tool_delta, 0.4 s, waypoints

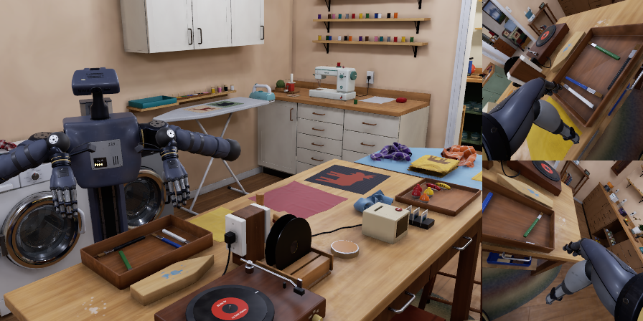R -559 582 1367, 0 100 0, 38 0 -93, 96, tips 15 -12 123, 21 106 124, 4 106 125, -13 107 122, -28 104 102. L -254 606 1495, 0 100 0, -38 0 92, 96, tips 15 12 123, 21 -106 124, 4 -106 125, -13 -107 122, -28 -104 102. Base. Camera 734, -1 30 95, 100 2 0

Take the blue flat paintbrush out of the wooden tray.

R502500500500500500500 L498500500500500500500 B500500480
